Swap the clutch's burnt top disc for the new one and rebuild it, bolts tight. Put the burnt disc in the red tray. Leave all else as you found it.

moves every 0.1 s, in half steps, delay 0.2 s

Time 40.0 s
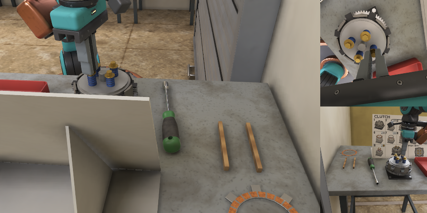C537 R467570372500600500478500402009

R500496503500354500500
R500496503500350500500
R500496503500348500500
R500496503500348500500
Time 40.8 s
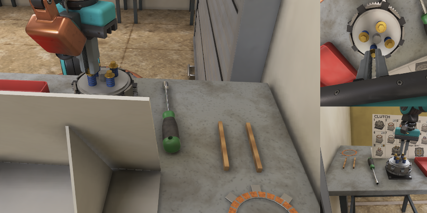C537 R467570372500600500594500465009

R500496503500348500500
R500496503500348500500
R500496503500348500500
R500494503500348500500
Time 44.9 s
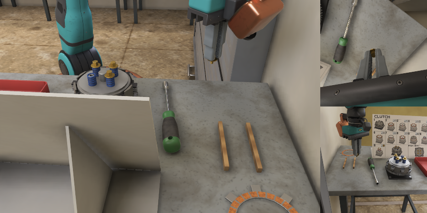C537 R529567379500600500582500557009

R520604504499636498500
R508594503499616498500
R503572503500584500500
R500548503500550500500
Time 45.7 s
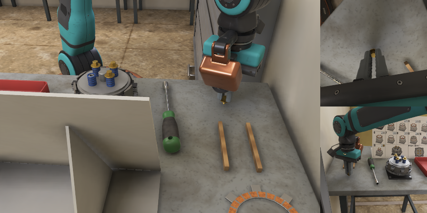C537 R537593381500600500586500450009

hold
R498496501500500500516
hold
hold
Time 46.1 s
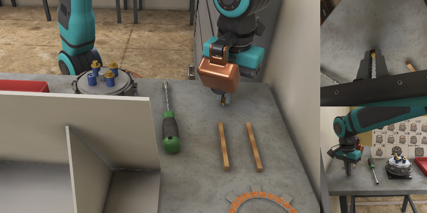C537 R537593380500600500585500448009

hold
hold
R498478501500510500500
R498454501500524500500
R491418502499544498500
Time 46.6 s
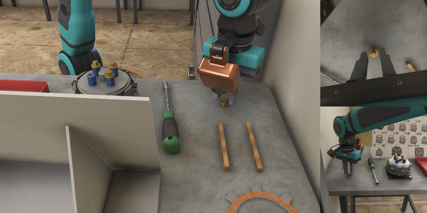C537 R537593380500600500585500448025

R484390503500562500500
R462378502500576500500
R438380502500582500491
R405406504500584500500
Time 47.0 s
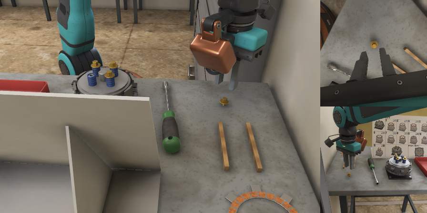C537 R536581380500600500570500429025

R379438505500586500500
R361468502500586500500
R354486503500586500500
R351494503501586502500
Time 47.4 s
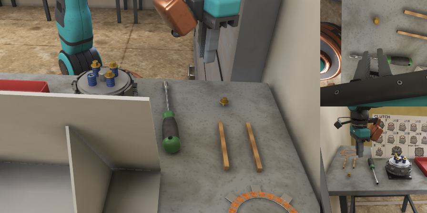C537 R524568381500600500537500407016

R348498503501586502500
R349500505501584502500
R354502503500582500500
R375510503498572501500
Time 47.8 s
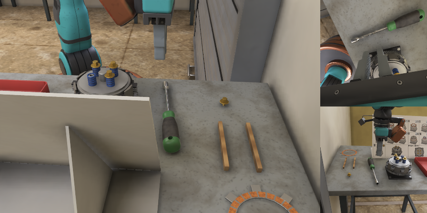C537 R498566381501600500484500401016

R403520502500560503500
R439528503500542503500
R467530502
R486524502500512500500
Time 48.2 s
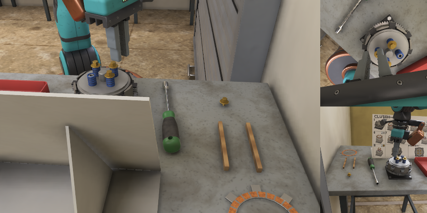C537 R480568381501600500448500414016

hold
hold
hold
hold
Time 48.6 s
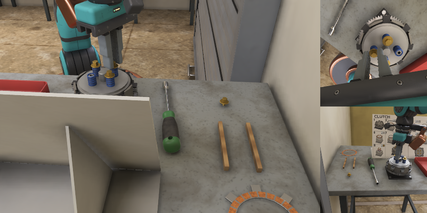C537 R477572381501600500442500419016

R498498501500500500484
hold
hold
hold
hold
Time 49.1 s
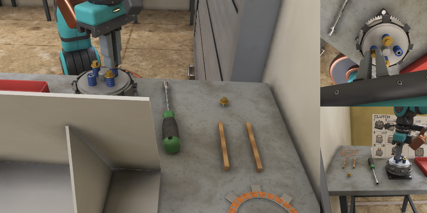C537 R477572381501600500442500419009

R498502501500494500500
R498506501500488500500
R498508501498474501500
R498508501498460501500
R498508501500428500500
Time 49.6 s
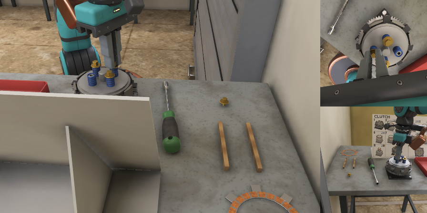C537 R477572381501600500445500417009

R500506503500396500500
R500506503500370500500
R500506503498358501500
R500506503498352501500
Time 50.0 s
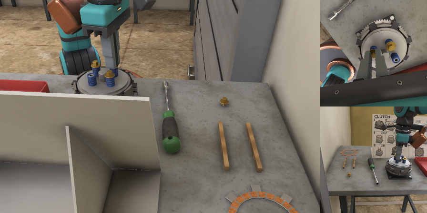C537 R477572381501600500481500402009

R500506503498350501500
R500504503500350500500
R500504503500350500500
R500502503500350500500
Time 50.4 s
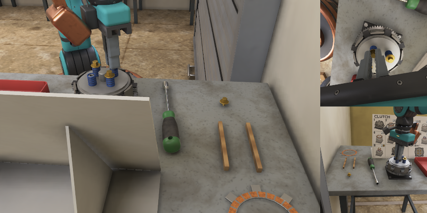C537 R477572381500600500548500412009

R500502503500350500500
R500500503500350500500
R500500503500350500500
R500498503500350500500
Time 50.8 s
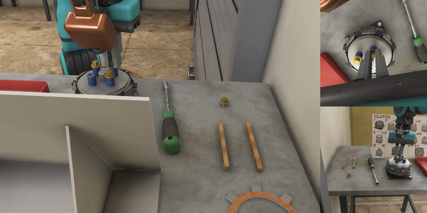C537 R477572381500600500597500475009

R500498503500350500500
R500498503500350500500
R498498501500352500500
R498498501500352500500
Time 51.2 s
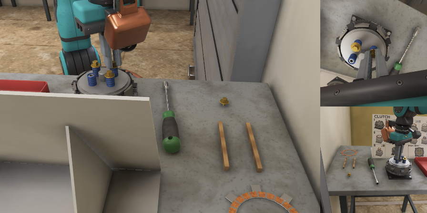C537 R477572381500600500579500561009

R498498501500352500500
R498498501500352500500
R498498501500352500500
R498498501500352500500
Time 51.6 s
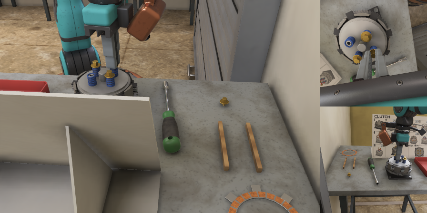C537 R477572381500600500510500599009

R498498501500350500500
R498498501500350500500
R498498501498352501500
R498498501498352501500
